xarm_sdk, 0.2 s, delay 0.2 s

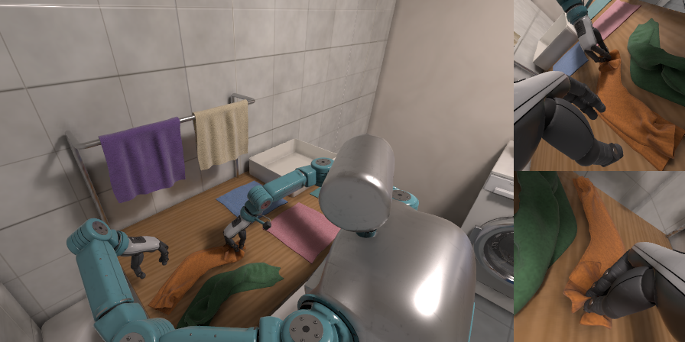R 527 9 33, -5 -5 -100, 59 80 -7, 0, tips 14 37 126, 20 50 125, 3 48 126. L 597 286 132, 0 -1 -100, 1 100 -1, 50, tips 15 -14 124, 21 -79 126, 4 -79 125. Base. Camera 30 456 762, 57 -64 -51, -75 -66 -1
right.set_servo_cartesian([527.1, 9.4, 33.0, -175.9, -0.4, 143.5])
right.set_gripper_position(0)
right.move_thumb(14.5, 36.9, 125.7)
right.move_index(20.4, 50.0, 125.4)
right.move_middle(2.9, 47.8, 126.3)
left.set_servo_cartesian([596.7, 286.2, 132.1, -179.6, -0.1, 179.7])
left.set_gripper_position(443)
left.move_thumb(14.9, -14.2, 124.3)
left.move_index(21.4, -79.3, 125.5)
left.move_middle(3.7, -79.0, 125.3)
base.move(0.0, 0.0, 0.0)

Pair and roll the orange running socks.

right.set_servo_cartesian([533.9, 18.6, 41.9, -160.1, -0.2, 143.4])
right.set_gripper_position(1)
right.move_thumb(16.0, 52.7, 120.4)
right.move_index(20.5, 43.7, 123.1)
right.move_middle(4.0, 42.4, 123.5)
left.set_servo_cartesian([597.0, 286.2, 131.7, -179.6, -0.1, 179.7])
left.set_gripper_position(446)
left.move_thumb(14.8, -13.9, 124.3)
left.move_index(21.3, -80.1, 124.9)
